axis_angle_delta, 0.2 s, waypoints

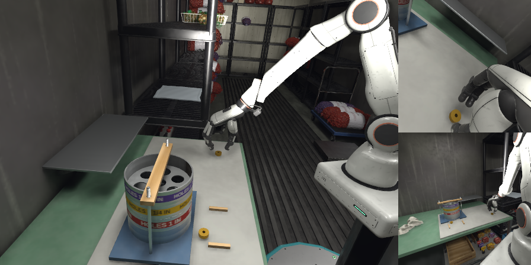R 480 -366 63, 1 0 -100, 96 -29 1, 47, tips 22 33 177, 33 101 178, 9 101 178, -14 57 93, -30 55 85. Base. Camera 817 531 571, -23 -87 -43, -97 23 6

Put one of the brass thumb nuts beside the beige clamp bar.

position: 0.0 0.0 -3.0; rotation: -0.15 -0.97 -0.20 0.5; gripper: 4.7; thumb: -0.1 -0.1 0.0; index: 0.0 0.0 0.0; middle: 0.0 0.0 0.0; ring: 0.0 0.0 -0.1; little: 0.0 0.0 -0.1
base: -0.1 0.0 0.0
